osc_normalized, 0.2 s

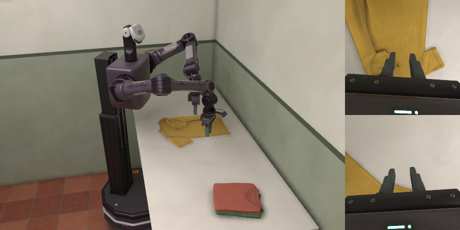R 544 -128 120, 0 0 -100, -15 -99 0, 30. L 429 59 145, 0 0 -100, 25 -97 0, 28. Base. Camera 764 -1615 1087, -24 84 -49, 96 26 -2

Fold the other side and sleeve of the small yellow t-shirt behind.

[-0.125, -0.014, -0.016, -0.001, -0.001, 0.162, 0.45, 0.156, 0.029, -0.027, 0.002, 0.001, 0.147, 0.48, 0.000, 0.000, 0.000]
